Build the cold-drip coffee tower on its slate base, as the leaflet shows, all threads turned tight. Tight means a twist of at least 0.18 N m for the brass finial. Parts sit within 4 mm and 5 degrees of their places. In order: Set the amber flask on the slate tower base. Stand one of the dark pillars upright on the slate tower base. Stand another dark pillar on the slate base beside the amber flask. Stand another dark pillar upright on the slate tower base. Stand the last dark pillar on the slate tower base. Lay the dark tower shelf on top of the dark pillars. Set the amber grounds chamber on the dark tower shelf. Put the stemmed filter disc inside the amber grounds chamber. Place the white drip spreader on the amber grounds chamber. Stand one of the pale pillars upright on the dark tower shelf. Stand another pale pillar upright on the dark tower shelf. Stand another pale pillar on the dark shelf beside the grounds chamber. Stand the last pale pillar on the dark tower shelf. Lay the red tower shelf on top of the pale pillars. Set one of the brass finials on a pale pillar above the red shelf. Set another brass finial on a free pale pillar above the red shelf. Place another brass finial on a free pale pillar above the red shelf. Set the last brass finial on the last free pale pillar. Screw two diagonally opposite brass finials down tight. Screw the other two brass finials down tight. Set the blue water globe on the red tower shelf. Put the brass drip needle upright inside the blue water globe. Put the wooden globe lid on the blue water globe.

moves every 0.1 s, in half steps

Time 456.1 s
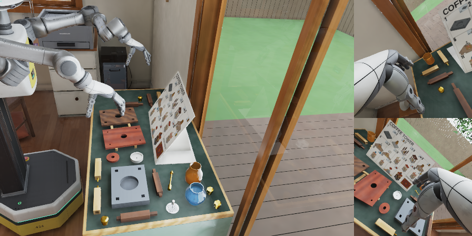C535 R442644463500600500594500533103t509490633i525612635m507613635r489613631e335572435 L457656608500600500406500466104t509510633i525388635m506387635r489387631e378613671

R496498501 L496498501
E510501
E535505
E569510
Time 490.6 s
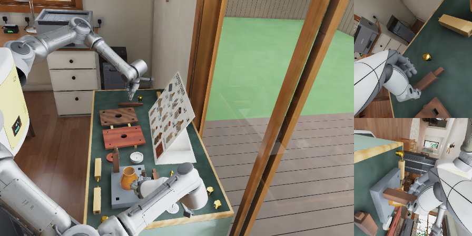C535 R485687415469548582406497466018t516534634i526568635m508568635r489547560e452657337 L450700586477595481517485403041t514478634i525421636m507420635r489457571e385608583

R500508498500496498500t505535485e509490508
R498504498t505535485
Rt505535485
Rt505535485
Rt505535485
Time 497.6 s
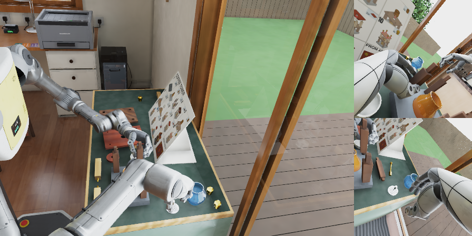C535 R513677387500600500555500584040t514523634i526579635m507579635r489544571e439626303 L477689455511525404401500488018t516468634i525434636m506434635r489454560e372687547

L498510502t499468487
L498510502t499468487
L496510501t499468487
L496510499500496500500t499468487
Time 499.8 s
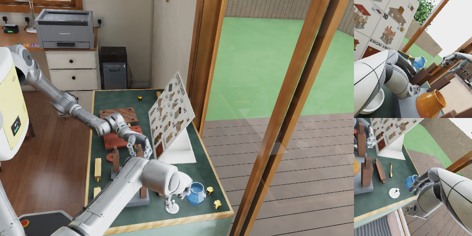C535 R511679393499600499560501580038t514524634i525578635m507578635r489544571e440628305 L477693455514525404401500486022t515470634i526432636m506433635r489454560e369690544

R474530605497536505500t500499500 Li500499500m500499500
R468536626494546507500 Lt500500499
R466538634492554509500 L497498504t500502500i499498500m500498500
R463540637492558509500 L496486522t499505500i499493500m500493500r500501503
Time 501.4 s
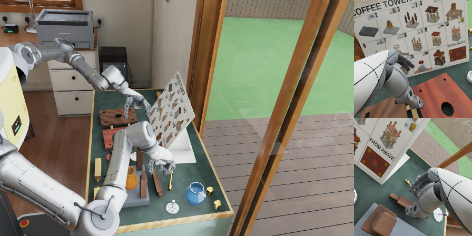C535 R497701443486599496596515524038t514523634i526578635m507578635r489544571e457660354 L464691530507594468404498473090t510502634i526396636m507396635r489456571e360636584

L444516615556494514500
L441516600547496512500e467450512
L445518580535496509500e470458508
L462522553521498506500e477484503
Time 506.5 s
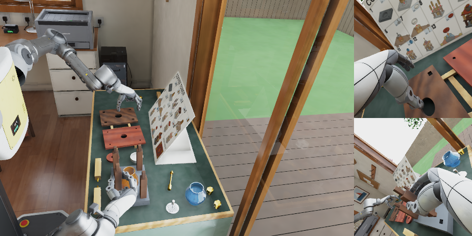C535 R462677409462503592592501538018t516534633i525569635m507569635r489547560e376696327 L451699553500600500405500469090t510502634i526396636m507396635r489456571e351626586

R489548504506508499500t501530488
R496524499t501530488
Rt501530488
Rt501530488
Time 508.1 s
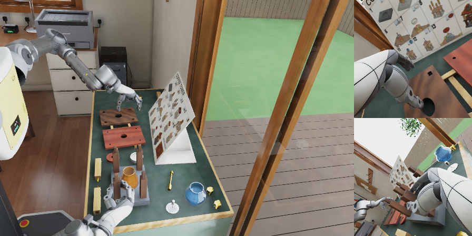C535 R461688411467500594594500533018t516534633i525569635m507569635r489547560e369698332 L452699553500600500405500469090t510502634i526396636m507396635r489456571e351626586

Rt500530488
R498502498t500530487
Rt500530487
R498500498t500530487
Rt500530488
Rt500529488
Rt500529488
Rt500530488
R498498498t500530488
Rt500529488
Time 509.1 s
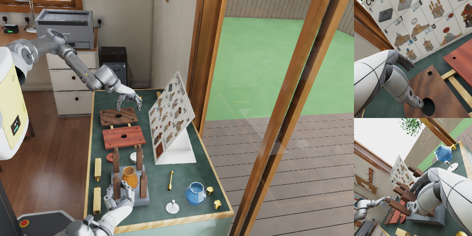C535 R461688410467501594594500533018t516534633i525569635m507569635r489547560e369698332 L452699553500600500405500469090t510502634i526396636m507396635r489456571e351626586

Rt500529488
Rt500529488
R498500500t499518494i499490497m499490496 L498504498t500498500i500502500m500503500
R498502500t500503499i500498499m500498499 L498522498t501496500i500504500m500505500
Rt500499500i500501500m500501500 L498536498i500504500m500505500
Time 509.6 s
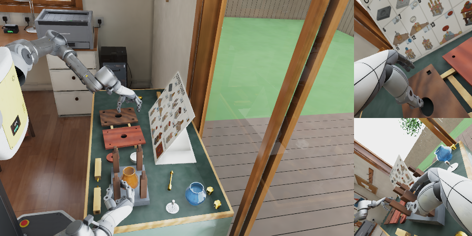C535 R461688410467501594594500533020t516533633i526570635m507570635r489547560e369698332 L451702552500600500405500469084t510499634i526399636m507399635r489456571e351628586

L498540500t501496500i500504500m500505500
R498502498t500500499i500501500m500501500 L498534498t501496500i500504500m500505500
Rt500500499 L498524498t501496500i500504500m500505500
R502496490t499497500i500504500m500504500 L498512498t501496500i500504500m500505500
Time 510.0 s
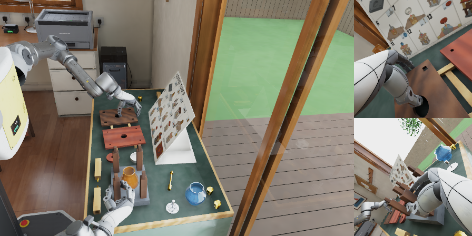C535 R461689410467501594594500533023t516532633i526571635m507571635r489547560e369698332 L452708552500600500405500469075t511495634i526404636m507405635r489456571e351634585

R508488473t498491501i500507500m500507500r500498504 L498504500t500501500i500504500m500500501
R520482453497496493500i500507500m500507500r500499505 Lt500501500i500504500m500499500
R535474438488488481500i500504500m500504500r500499506 Lt500490500m500505499r500500499
R553468440478478469500r500499506 Lt501478499i499509500m500511498r500500497
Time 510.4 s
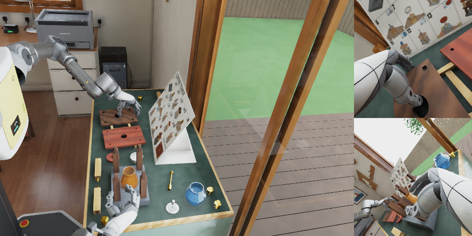C535 R466685400462509592592494539039t514523634i526579635m507579635r489545566e375696327 L451709553500600500405500469072t511494634i526406635m507405635r489456571e351635585

R568466457470470459500 Lt502467497i499515500m500516498
R573468480465466452500r500498504 Lt502469496r500500497
R573470501463466452500 Lt502468496i499517499m499517498r500500497
R569474514463466452500 L498494500t502468496r500500497
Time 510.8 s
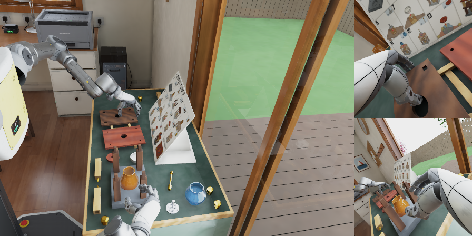C535 R481681397450545574575478563039t514523634i526579635m507579635r489543571e402687321 L452709552500600500405500469070t511493634i526407636m507406635r489456566e351634585

R563478521465466450500 L498482500t502468496r500499497
R558480526465466450500 L506468491t502468496r500499497
R557482528463466450500 L519456475t502467495r500499497
R557486530463466450500 L536446452t502467495r500499497
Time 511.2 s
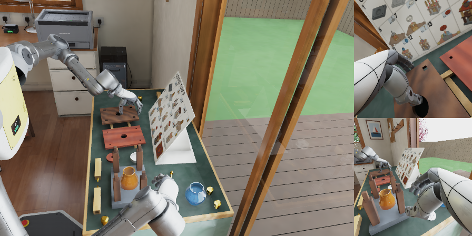C535 R494679401457578546547475585039t514523634i526579635m507579635r489543571e427675324 L454702549501600500405501469070t511493634i526407636m507407635r489455562e353633585

R557492532465466450500 L557442430500500502500t502467495m500516497
R557500532465468450500 L572438411t502468496r500499498e608532479
R559512533463468450500 L576436401t501468496r500499499e623532470
R551528531465468452500 L570434396t501468496e624528462
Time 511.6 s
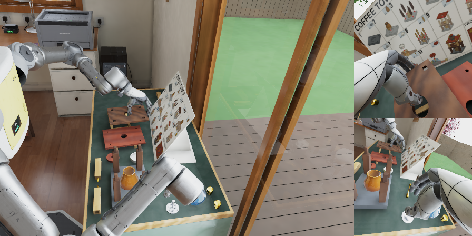C535 R508681407480597516517488598039t514523634i526579635m507579635r489543571e443665331 L469690531500600500405500469070t511493634i526407636m507407635r489454560e372638582

R536544524470472457500 L559434392500502500500t501467496i498515499e624524454
R519554516478478467500 L550432386500508500500t501467496e618512451
R507550506488486479500 L539432381500522500500t501468496e606498452
R500536502494494489500 L529432377500536500500t501468496e595486454
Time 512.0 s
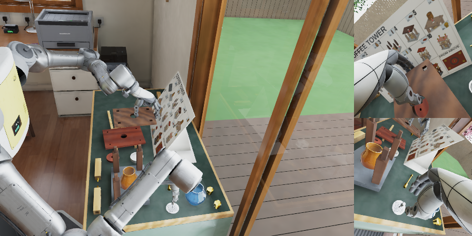C535 R513692409499600500502500600039t514523634i526579635m507579635r489543571e447664336 L479677508500600501402500479070t511493634i526407636m507407635r489454560e396641572

R498518500 L521434378500548500500t501468496e582478460
L513436378498556500500t501468496e574472460
L507438377498562500500t501468496
L502442374498566502500t501468496
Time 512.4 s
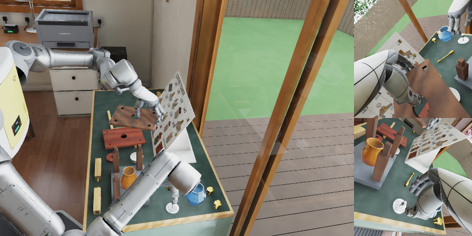C535 R513693409500600500502500600039t514523634i526579635m507579635r489543571e446665337 L482664482500600501402500519070t511493634i526407636m507407635r489454560e413636563

L496446371498570502500t501468496
L488454369498572500500t501468496
L482462368498572500500t501468496
L477470366498572500500t501468496
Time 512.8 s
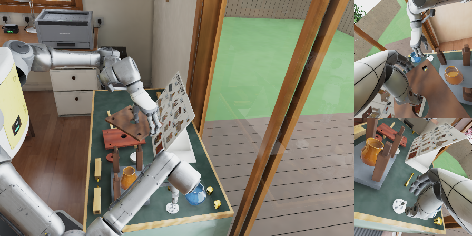C535 R513693409500600500502500600039t514523634i526579635m507579635r489543571e446665336 L480656454500600502424499565070t511493634i526407636m507407635r489454560e427629551

L471478365496570501500t501468496
L466492368496566501500t501468496
L463514372498560502500t501468496
L466536387498552500500t501468496
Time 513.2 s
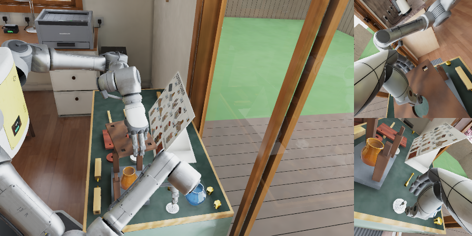C535 R513693409500600500502500600039t514523634i526579635m507579635r489543571e446665336 L473656427500600501461499592070t511493634i526407636m507407635r489454560e439627534

L474558417496542499500t501468496
L483566454496530501500t501468496i499515499
L491560482498516502500t501468496
L496542497498508500500t501468496
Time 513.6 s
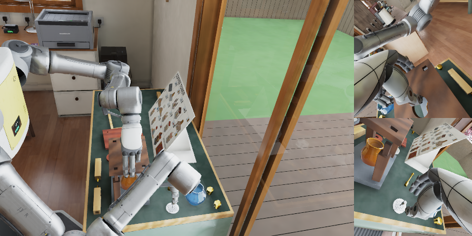C535 R513693409500600500502500600039t514523634i526579635m507579635r489543571e446665337 L471669417499600500479499598070t511493634i526407636m507407635r489454560e441634525

L498522502t501468496
Lt501468496
Lt500468496
Lt500468496
Lt500468496
Lt500468496
R495496503 L497496504t500468496
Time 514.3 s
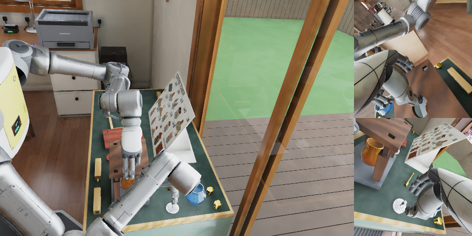C535 R513693409500600500502500600039t514523634i526579635m507579635r489543571e446665336 L471671417500600500480500598070t511493634i526407636m507407635r489454560e441636525

R495496505 L497496505t500468496
Lt500468496
Lt500468496
Lt500468496
Lt500468496
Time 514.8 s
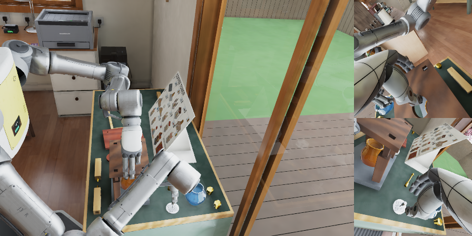C535 R513693409500600500502500600039t514523634i526579635m507579635r489543571e446665337 L471671418500600500480500598070t511493634i526407636m507407635r489454560e441636525

R498498502t501504500i500496500m500496500 L498500500502498498500t500468496
Rt501505500i500495500 L498504500t500468496
Rm500496500 L498508502t500468496
R498498502t500504500 L498510502t500468496
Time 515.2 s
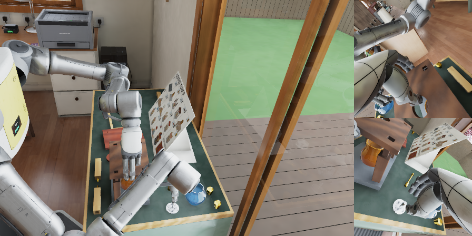C535 R513693409500600500502500600030t515527634i526574635m507574635r489543571e446665337 L471672418500600500479500598070t511493634i526407636m507407635r489454560e441636525

Rt501513497i499494499m499494498r500501498 L498510502t500468496i499515499
Rt500501500i500499500m500499500r500501500 L498510502t500468496
R498498502t499497501r500500501 L498510502t500468496
L498510502t500468496
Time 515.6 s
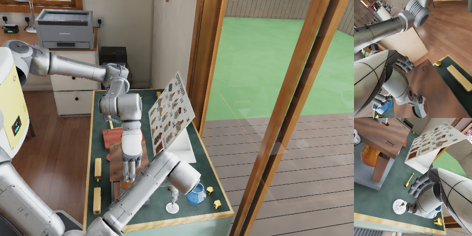C535 R513693409500600500502500600026t515530634i525572635m507573635r489544571e446665337 L471675418500600500479500598070t511493634i526407636m507407635r489454560e440638525

L496510501t500468496
Rt500499500 L498508502t500468496
L498508502t500468496
L498510502t500468496
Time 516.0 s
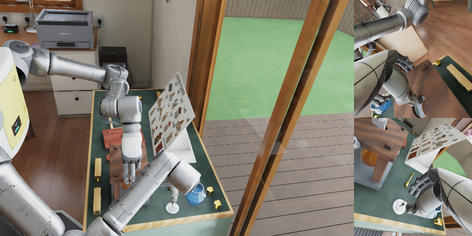C535 R513693409500600500502500600028t515528634i526573635m507573635r489543572e446665337 L471677418500600500479500598070t511493634i526407636m507407635r489454560e440639525

L498510502t500468496
L498510502t500468496
L498508502t500468496
Lt500468496
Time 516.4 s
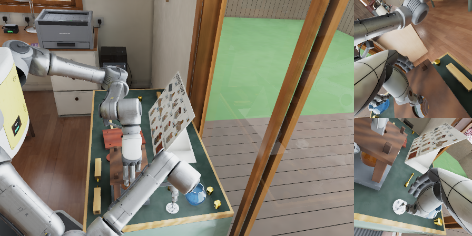C535 R513693409500600500502500600028t515528634i526573635m507573635r489543572e446665337 L471679418500600500479500598070t511493634i526407636m507407635r489454560e439641525

Lt500467496m499515498
R498500502 Lt500467496
Lt500467496
Lt500467496
L498498502t500467496
Lt500467496
Lt500467496
Lt500467496
Lt500467496
Lt500467496
Lt500467496
Lt500467496
Lt500467496
Lt499478498i499510500m500510499
L498500502500500500500t500495500i500502500m500502500
L498502502t500501500i500499500m500499500
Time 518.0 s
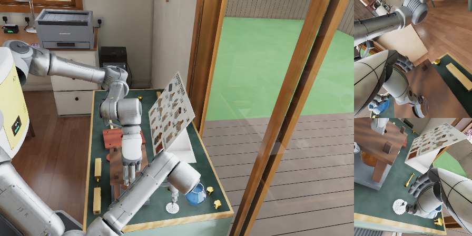C535 R513693409500600500502500600028t515528634i526573635m507573635r489543572e446665337 L471679418500600500479500598071t511494634i526406636m507406635r489454560e439641525

hold
Li500499500m500499500
Lt500501500i500499500
Lt500503500i500496500m500496500
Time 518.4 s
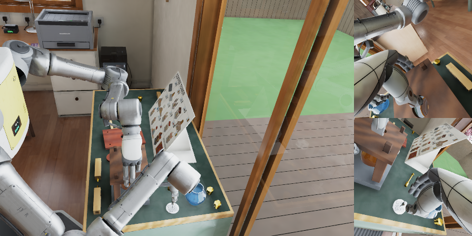C535 R513693409500600500502500600028t515528634i526573635m507573635r489543572e446665337 L471680418500600500479500598076t511496634i526404636m507404635r489454560e439641525

Lt499506500i500493500m500493500r500502504
Lr500501506
Lt500502500r500501506
Li499499500r500501506
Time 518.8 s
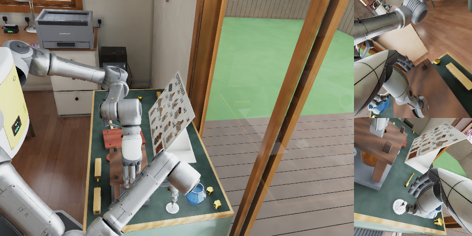C535 R513693409500600500502500600028t515528634i526573635m507573635r489543572e446665337 L471680418500600500479500598087t510501634i526398636m507398635r489455566e439641525

Lr500501505
Lr500501504
hold
L498490502
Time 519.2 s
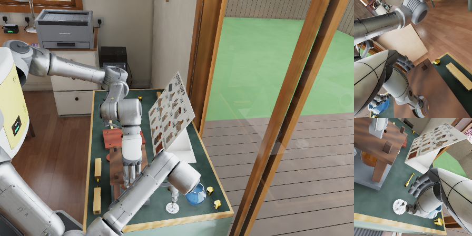C535 R513693409500600500502500600028t515528634i526573635m507573635r489543572e446665337 L471680418500600500479500598087t510501634i525397636m507398635r489456571e439641525

L497464504
L503440515500498500500
L513426544500494500500
L523424576500488500500
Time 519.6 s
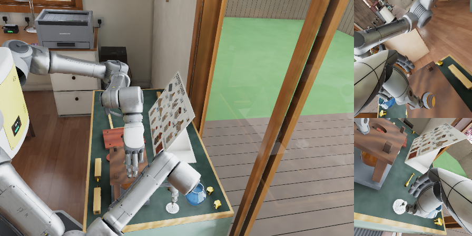C535 R513693409500600500502500600028t515528634i526573635m507573635r489543572e446665337 L473667423500600500476500597087t510501634i525397636m507398635r489456571e440635528

L533432605500480500500
L539440618500472500500
L542444625500466500500
L542446625500464500500
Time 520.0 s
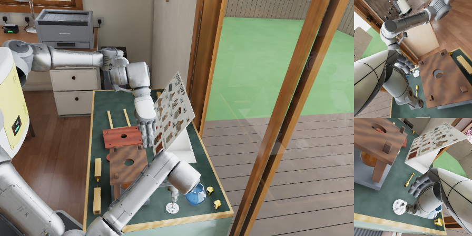C535 R513693410500600500502500600028t515528634i526573635m507573635r489543572e446665337 L482655448501600500457500590087t510501634i525397636m507398635r489456571e433626545

L542448625502462500500
L542450625502460500500
L541452627500458500500
L538458630500456500500
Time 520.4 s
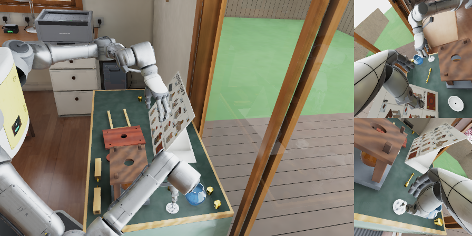C535 R513693409500600500502500600028t515528634i526573635m507573635r489543572e446665337 L491645474500600500432500574087t510501634i525397636m507398635r489456571e423619559

L536462630502454500500
L536466630502454500500
L536470632502456500500
L536476634502456498500
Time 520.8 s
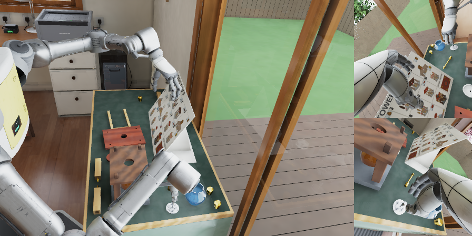C535 R513693410500600500502500600028t515528634i526573635m507573635r489543572e446665337 L498639502500600500412500548087t510501634i525397636m507398635r489456571e413614568

L533482636502458498500
L531486635500460498500e469484522
L529490637500462500500e472484519
L529494637502464500500e477486514
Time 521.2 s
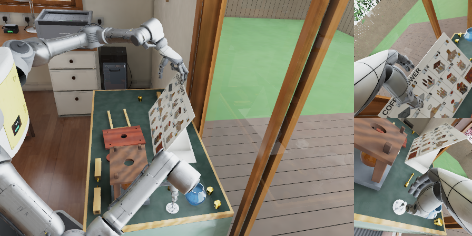C535 R513693410500600500502500600028t515528634i526573635m507573635r489543572e446665337 L505636531499600499402500521087t510501634i525397636m507398635r489456571e405611573

L527500636502466498500e486494509
L525504636502472498500
L521508637502480498500
L514516638502488498500
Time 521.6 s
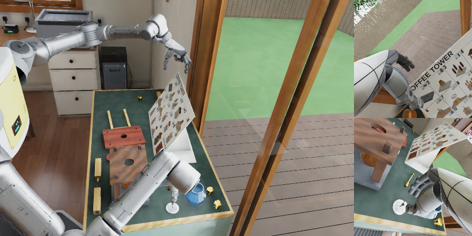C535 R513693410500600500502500600028t515528634i526573635m507573635r489543572e446665337 L510637560500600500400500503087t510501634i525397636m507398635r489456571e401609576

L510524637
L505534636
L496548628
L489564620
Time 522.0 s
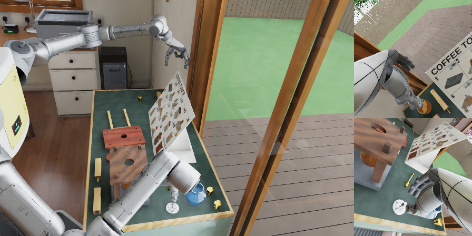C535 R513693410500600500502500600028t515528634i526573635m507573635r489543572e446665337 L511645588500600500400500502087t510501634i525397636m507398635r489456571e400611576

L486584605
L487604585e515538489
L489620563e519544486
L491626541
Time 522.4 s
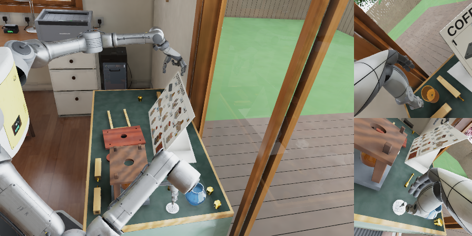C535 R513693410500600500502500600028t515528634i526573635m507573635r489543572e446665337 L509667605500600500400500502087t510501634i525397636m507398635r489456571e402618575

L494618521
L497600505
L498574500
L498548498
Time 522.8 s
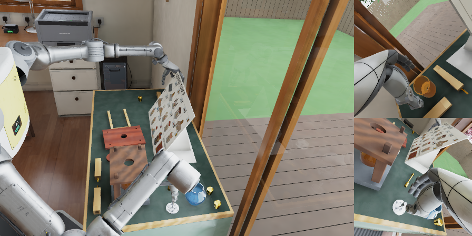C535 R513693410500600500502500600028t515528634i526573635m507573635r489543572e446665337 L508687608500600500400500502087t510501634i525397636m507398635r489456571e404628572

L499522496
hold
hold
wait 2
L497498495
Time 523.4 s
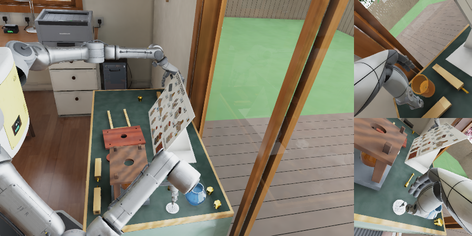C535 R513693410500600500502500600028t515528634i526573635m507573635r489543572e446665337 L508688608500600501400500502087t510501634i525397636m507398635r489456571e405630571

L498496491
hold
hold
hold
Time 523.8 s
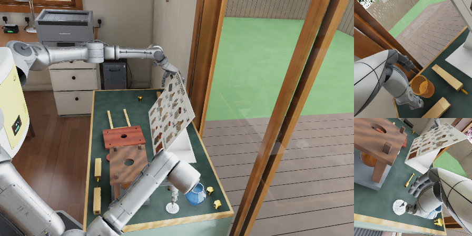C535 R513693410500600500502500600028t515528634i526573635m507573635r489543572e446665337 L508688607500600501400500502087t510501634i525397636m507398635r489456571e404630571

L497516495t500498500i500501500m500502500
L497534495t501495500i500504500m500505500
L496542497i500504500
L496536497t501495500i500504500m500505500
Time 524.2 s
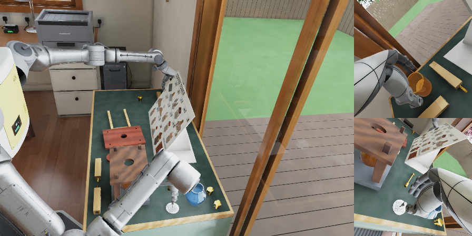C535 R513693410500600500502500600028t515528634i526573635m507573635r489543572e446665337 L508695607500600500400500502078t511496634i525401636m507402635r489456571e405633569

L496526497500500500500t501495500i500504500m500505500
L497516495t501495500i500504500m500505500
Lt501495500i500504500m500505500
L496498497t501496500i500505500m500505500
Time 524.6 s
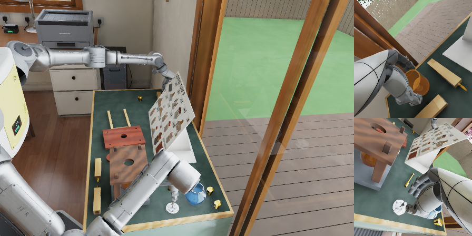C535 R513693410500600500502500600028t515528634i526573635m507573635r489543572e446665337 L508699607500600500400500502067t512490634i525406636m507409635r489456571e407635568

Lt501496500m500505500
Lt501496500i500505500m500505500
Lt501496500i500505500m500505500
Lt501496500i500505500m500505500
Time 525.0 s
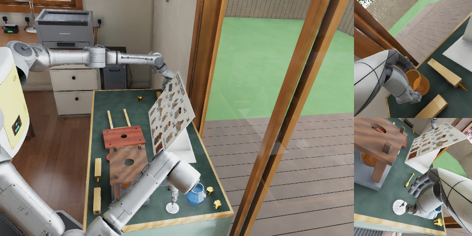C535 R513693410500600500502500600028t515528634i526573635m507573635r489543572e446665337 L508699607500600500400500502056t513485634i525413636m507414635r489456571e407635568

Lt501496500i500505500m500505500
Lt500501500i500505500m500499500
Li500505500m500499500
L496498497t500499500i501500500m500501500
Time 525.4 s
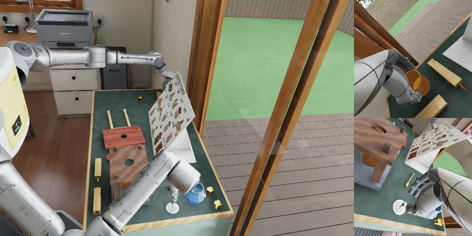C535 R513693410500600500502500600028t515528634i526573635m507573635r489543572e446665337 L508699607500600500400500502055t512487634i525417636m507414636r489456571e407635568

Lt501490500i500502500m500505499r500500499
L497496495t501482498i499506499m500509498r500500497
L497484495t502478496i499510498m500511497
L497466495t501480496r500500497
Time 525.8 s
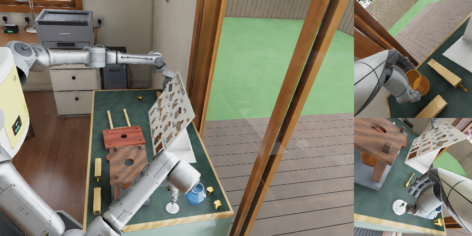C535 R513693410500600500502500600028t515528634i526573635m507573635r489543572e446665337 L508698607500600500400500502050t513483634i526417635m507416635r489456569e406635568

L491438492500506500500t501480496i499512498m499512497r500500497
L483416484500512500500t501480496r500500497e479460524
L467394473500520500500t501479497r500500497
L453378460500526500500t501479497r500499497
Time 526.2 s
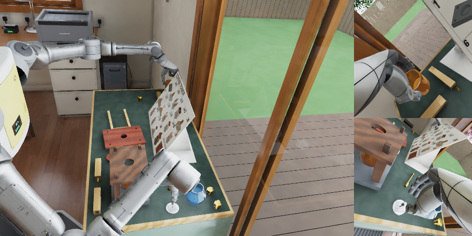C535 R513693410500600500502500600028t515528634i526573635m507573635r489543572e446665337 L504680603500600501401500513050t513484634i526418635m506417635r489456565e399627574

L441374449498530500500t501479497r500499497
L437380440498534502500t501479497i499510499r500499497
L436390425498536502500t501478496
L441400410498538502500t501478496r500499498e456452517
